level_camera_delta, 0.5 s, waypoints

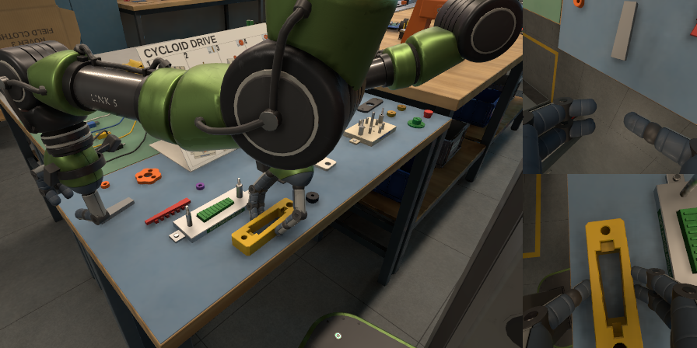R 16 427 466, -33 89 -31, -69 0 72, 40, tips 0 -26 144, 12 30 147, -12 32 146. L -322 362 427, -42 88 19, 77 46 -44, 27, tips 0 23 129, 12 -22 131, -12 -22 131. Base. Camera 449, 0 56 83, 100 0 0

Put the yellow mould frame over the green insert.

R477427509499501501485t500520494i500477494m500489498 L500500500500500500501t500500500i500500500m500500500 B500500500
